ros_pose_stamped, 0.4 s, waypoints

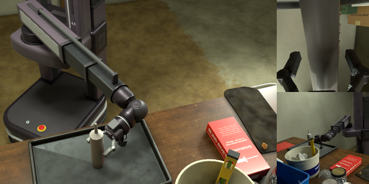R 542 636 96, 94 -29 -20, 30 95 0, 66. Camera 1076 1002 963, -67 -29 -69, -44 90 5
pose: {position: {x: 0.5418, y: 0.6362, z: 0.0965}, orientation: {x: 0.118, y: 0.765, z: -0.094, w: 0.626}}
gripper: {position: 0.0658}

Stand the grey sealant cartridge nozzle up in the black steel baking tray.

pose: {position: {x: 0.5378, y: 0.6375, z: 0.0963}, orientation: {x: 0.118, y: 0.765, z: -0.094, w: 0.626}}
gripper: {position: 0.0699}
